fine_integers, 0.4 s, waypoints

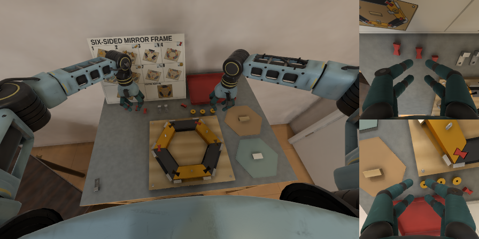R 496 -223 80, 0 0 -100, 15 99 0, 22, tips 19 -19 131, 19 19 131, -19 19 131, -19 -19 131. L 548 173 54, -15 0 -99, 0 -100 0, 22, tips 19 19 131, 19 -19 131, -19 -19 131, -19 19 131. Base. Head -5 58. Camera 124 -7 585, 53 -5 -85, -9 -100 0
49586,-22297,8016,-2343,-31316,-3,2178,1859,-1908,13133,1857,1890,13119,-1857,1889,13088,-1857,-1875,13138,54836,17321,5388,-31320,30,2356,2235,1855,1941,13093,1857,-1915,13096,-1857,-1881,13123,-1857,1885,13069,0,0,0,-882,10118

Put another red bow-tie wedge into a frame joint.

49552,-22283,8018,-2339,-31310,-4,2233,1859,-1919,13163,1857,1949,13157,-1857,1897,13084,-1857,-1881,13133,55163,17439,2247,-31314,48,2194,2274,1855,1947,13090,1857,-1950,13090,-1857,-1891,13118,-1857,1896,13064,7,1,-4,-880,10118
